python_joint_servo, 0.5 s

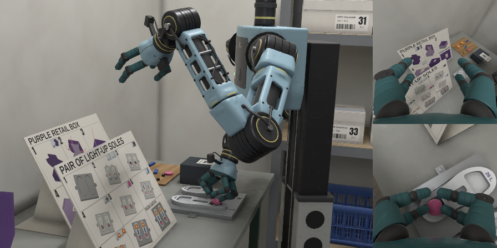R joints -37 19 -51 124 -26 -55 107, 188 11 42, 40 33 -86, 63 -78 0, 8, tips 18 -13 107, 19 11 106, -19 18 109, -19 -18 109. L joints 18 47 17 134 94 -90 78, 411 199 454, 44 -69 -57, -85 -53 0, 85, tips 19 51 131, 19 -51 131, -19 -51 131, -19 51 131. Torso joints 835. Base. Camera 383 1582 592, -7 -98 -19, -100 6 3
right.servo_j([-0.654, 0.340, -0.885, 2.158, -0.456, -0.967, 1.862])
right.gripper.move(0.008)
right.move_thumb(0.018, -0.013, 0.107)
right.move_index(0.019, 0.011, 0.106)
right.move_middle(-0.019, 0.018, 0.109)
right.move_ring(-0.019, -0.018, 0.109)
left.servo_j([0.310, 0.819, 0.296, 2.334, 1.639, -1.578, 1.366])
left.gripper.move(0.085)
left.move_thumb(0.019, 0.051, 0.131)
left.move_index(0.019, -0.051, 0.131)
left.move_middle(-0.019, -0.051, 0.131)
left.move_ring(-0.019, 0.051, 0.131)
torso.move(0.835)
base.move(0.000, 0.000, 0.000)

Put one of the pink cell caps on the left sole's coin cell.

right.servo_j([-0.649, 0.339, -0.877, 2.125, -0.453, -0.938, 1.871])
right.move_thumb(0.019, -0.013, 0.107)
right.move_middle(-0.019, 0.012, 0.105)
right.move_ring(-0.019, -0.012, 0.105)
left.gripper.move(0.086)
left.move_middle(-0.019, -0.052, 0.131)
